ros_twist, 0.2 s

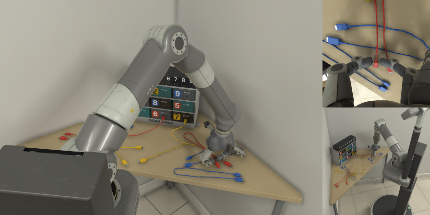R 512 -353 17, 9 5 -100, 57 -82 1, 15, tips 0 -21 158, 30 125 157, 0 18 161, -30 125 157. Base. Camera -419 -239 955, 80 10 -59, 12 -99 -1

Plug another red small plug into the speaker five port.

twist: {linear: {x: -0.001, y: 0.001, z: -0.017}, angular: {x: 0.00, y: 0.00, z: 0.00}}
gripper: {position: 0.015}
thumb: {thumb_x: 0.000, thumb_y: 0.000, thumb_z: 0.000}
index: {index_x: 0.000, index_y: 0.000, index_z: 0.000}
middle: {middle_x: 0.000, middle_y: 0.000, middle_z: 0.000}
ring: {ring_x: 0.000, ring_y: 0.000, ring_z: 0.000}
cmd_vel: {linear: {x: 0.000, y: 0.000}, angular: {z: 0.00}}
